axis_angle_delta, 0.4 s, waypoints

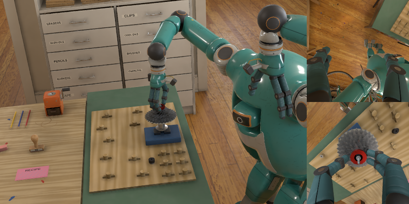R 338 -329 172, 2 2 -100, 82 58 2, 42, tips 0 -30 145, 12 29 147, -12 29 147. L 302 320 470, 0 0 -100, 0 -100 0, 126, tips 0 75 145, 12 -74 147, -12 -74 147. Base. Camera 1024 1226 1092, -34 -81 -47, -90 42 -7

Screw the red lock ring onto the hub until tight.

right position: 0.2 -0.1 0.0; rotation: 0.00 -0.01 1.00 54.9; gripper: 4.2; thumb: 0.0 0.0 0.0; index: 0.0 0.0 0.0; middle: 0.0 -0.1 0.0
left position: 0.0 0.0 0.0
base: 0.0 0.0 0.0
